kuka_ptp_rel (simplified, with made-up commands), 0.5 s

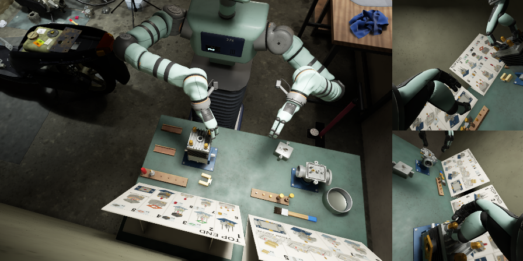R joints 112 44 -78 97 101 -71 64, 539 38 205, 1 -1 -100, 77 63 0, 21, tips 13 23 104, 20 56 105, 5 56 105. L joints 39 64 6 132 84 -93 60, 508 259 242, 41 -13 -90, -86 26 -43, 37, tips 12 -14 105, 17 -64 105, 4 -64 106. Torso joints 185. Base. Camera 933 93 969, -45 -12 -89, -24 97 -1

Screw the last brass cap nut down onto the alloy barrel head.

R: PTP_REL {A1 -10.63, A2 -8.67, A3 16.45, A4 -22.95, A5 35.45, A6 -17.53, A7 -71.33}
R: GRIP(6.4)
R: SET_thumb({thumb_x -0.7, thumb_y 4.6, thumb_z 0.3})
R: SET_index({index_x 0.3, index_y -6.6, index_z 0.1})
R: SET_middle({middle_x 0.0, middle_y -7.4, middle_z 0.4})
L: PTP_REL {A1 -0.05, A2 0.05, A3 0.07, A4 0.09, A5 0.04, A6 -0.02, A7 0.07}
L: GRIP(37.1)
